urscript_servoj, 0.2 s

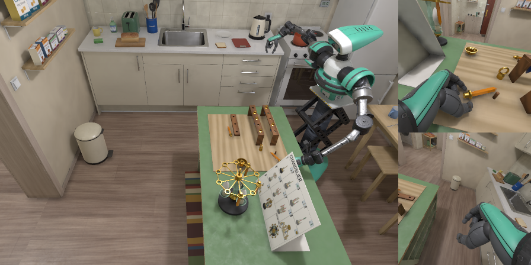R joints 96 116 -58 135 93 -81 56, 330 -398 380, 12 22 -97, 86 -50 -1, 16, tips 15 25 125, 15 68 125, 6 44 74, -10 40 66, -21 38 59. L joints 51 59 -68 57 141 -31 -22, 589 390 23, 13 -66 -74, -98 -20 0, 19, tips 15 -23 125, 16 -70 126, 7 -43 74, -10 -40 66, -22 -39 59. Torso joints 290. Base. Camera 1470 1267 1278, -24 -69 -68, -95 30 4
servoj([1.6796, 2.0248, -1.0161, 2.3489, 1.6202, -1.4066, 0.9742]) # right
rq_move(213) # right
set_thumb([0.015, 0.025, 0.125]) # right
set_index([0.015, 0.068, 0.125]) # right
set_middle([0.006, 0.044, 0.074]) # right
set_ring([-0.010, 0.040, 0.066]) # right
set_little([-0.021, 0.038, 0.059]) # right
servoj([0.8939, 1.0334, -1.1874, 1.0006, 2.4570, -0.5489, -0.3781]) # left
rq_move(206) # left
set_thumb([0.015, -0.023, 0.125]) # left
set_index([0.016, -0.070, 0.126]) # left
set_middle([0.007, -0.043, 0.074]) # left
set_ring([-0.010, -0.040, 0.066]) # left
set_little([-0.022, -0.039, 0.059]) # left
set_torso([0.290])
set_base([0.000, 0.000, 0.0000])

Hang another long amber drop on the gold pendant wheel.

rq_move(214) # right
set_middle([0.006, 0.043, 0.074]) # right
rq_move(228) # left
set_thumb([0.015, -0.029, 0.125]) # left
set_index([0.016, -0.063, 0.126]) # left
set_middle([0.007, -0.043, 0.073]) # left
set_little([-0.021, -0.039, 0.060]) # left
